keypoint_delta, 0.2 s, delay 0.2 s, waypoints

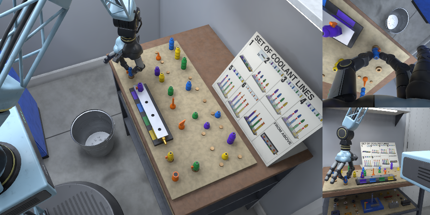R -136 888 805, -5 100 3, -84 -6 54, 14, tips 0 -20 175, 30 113 166, 0 17 177, -30 112 167. Base. Camera 957, 0 83 56, 100 0 0

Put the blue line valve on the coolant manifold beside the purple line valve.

R511441474489500507512501493t500527487i500487508m500462478r500487508 B500500500
